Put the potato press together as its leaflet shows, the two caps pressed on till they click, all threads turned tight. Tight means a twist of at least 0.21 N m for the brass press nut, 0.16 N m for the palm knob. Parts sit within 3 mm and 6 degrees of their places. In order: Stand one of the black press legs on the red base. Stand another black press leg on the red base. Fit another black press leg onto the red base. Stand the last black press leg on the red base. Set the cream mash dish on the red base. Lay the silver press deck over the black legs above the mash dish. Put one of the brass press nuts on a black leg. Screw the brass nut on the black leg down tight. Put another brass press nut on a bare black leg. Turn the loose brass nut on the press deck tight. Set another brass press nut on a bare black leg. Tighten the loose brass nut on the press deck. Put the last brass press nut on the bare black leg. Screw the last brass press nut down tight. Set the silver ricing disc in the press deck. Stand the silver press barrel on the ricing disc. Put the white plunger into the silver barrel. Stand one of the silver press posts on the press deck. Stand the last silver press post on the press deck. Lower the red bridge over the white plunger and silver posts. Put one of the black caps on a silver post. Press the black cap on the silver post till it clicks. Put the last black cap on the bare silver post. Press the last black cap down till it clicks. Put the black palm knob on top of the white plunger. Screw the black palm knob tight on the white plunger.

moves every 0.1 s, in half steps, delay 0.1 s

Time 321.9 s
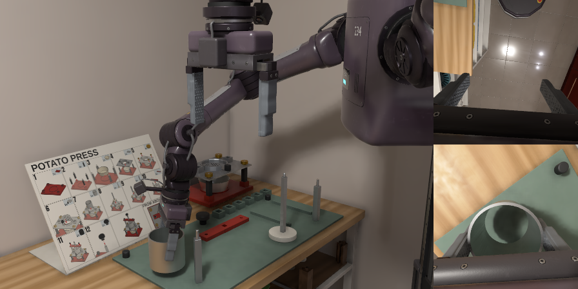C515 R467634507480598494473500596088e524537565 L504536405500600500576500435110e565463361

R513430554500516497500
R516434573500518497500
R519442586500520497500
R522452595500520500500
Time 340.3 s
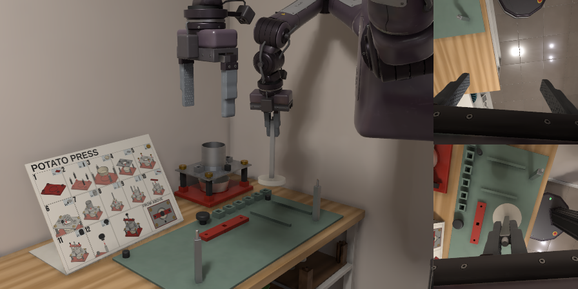C515 R538576572508598517594498466011e586481603 L496536438500600500557500418110e542462379

R459450581498460503500e541496508
R456456584500460503500e528498506
R454464588502460504500e518500503
R451472588502460504500e509500501
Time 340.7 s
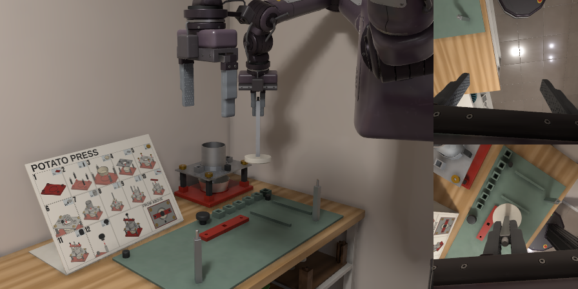C515 R527566593500599517600500499011e593481605 L496536439500600500557500418110e542463379

R453480589500460503500
R452486591502460504500
R452492591503460502500
R452496591503460502500
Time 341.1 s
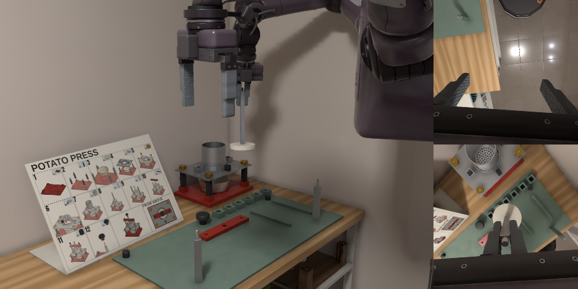C515 R517564611494598517597501525011e593481605 L496536439500600500557500418110e542463379

R450500590505460504500
R450502590506460505500e466518500
R450506590506460505500e460534503
R451508588505462504500e450534498
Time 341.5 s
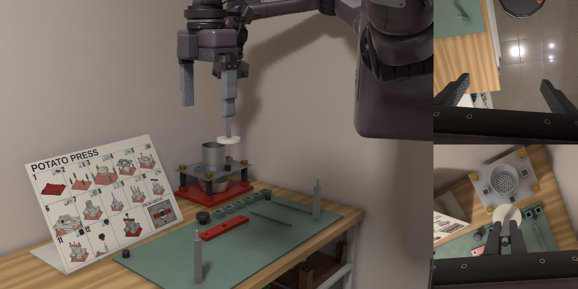C515 R506565632487598517585502552011e587485605 L496536439500600500557500418110e542463379

R455510579506464502500e444530492
R460512565506468502500e445526487
R470516545506476502500e454524489
R480516528505484504500e467524494
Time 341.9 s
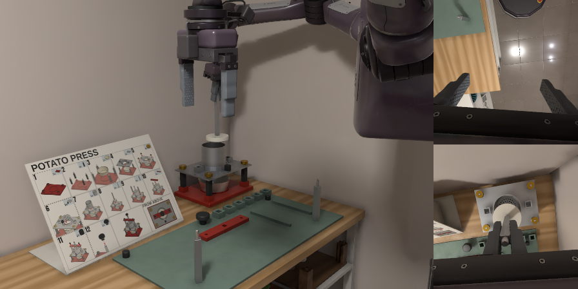C515 R497568647482597517571501570011e577491604 L495536439500600500557500418110e542463379

R493510510502492501500
R501500498500496500500
R504496495
hold
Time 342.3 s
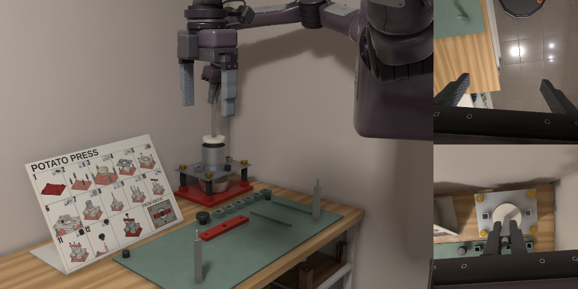C515 R496569649481597517568500573011e576492603 L496536439500600500557500418110e542463379

hold
hold
R502496494
R501496491
hold
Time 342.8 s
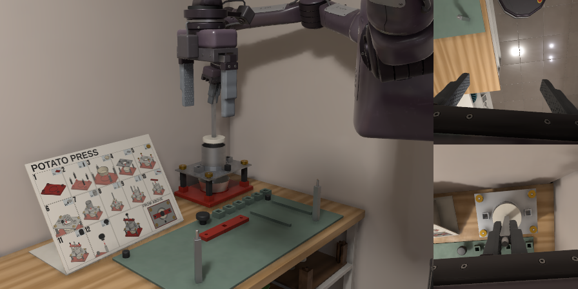C515 R496570649481597517568500573011e576492603 L495536439500600500557500418110e542463379

hold
hold
hold
R502500497
R500504497
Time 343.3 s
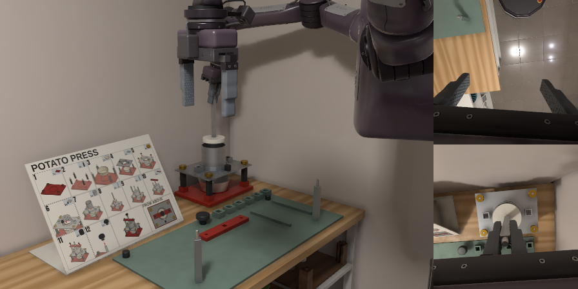C515 R496570648481597517568500573011e576492603 L496536439500600500557500418110e542463379

R500506497
R501506496
R502506497
R504508498
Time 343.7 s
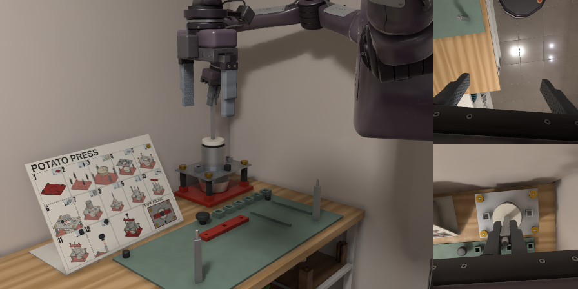C515 R495572649481597517568500573011e575493603 L495536439500600500557500418110e542463379

R505508496
R504508495
R502506497
R502502497
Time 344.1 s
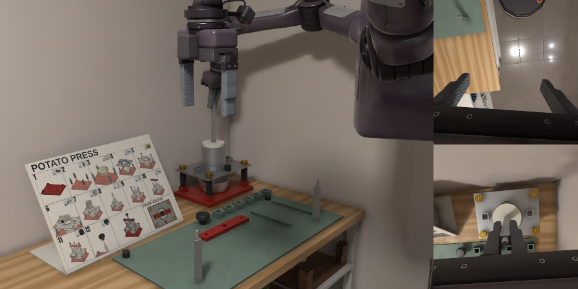C515 R495575649481597517568500573011e575494604 L496536439500600500557500418110e542463379

hold
hold
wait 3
R504494498
hold
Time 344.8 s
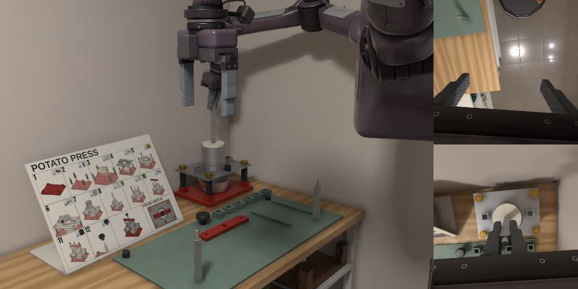C515 R495574649481597517568500573011e575494604 L496536439500600500557500418110e542463379

hold
R502498497
R502508497
R504520495
R504532495
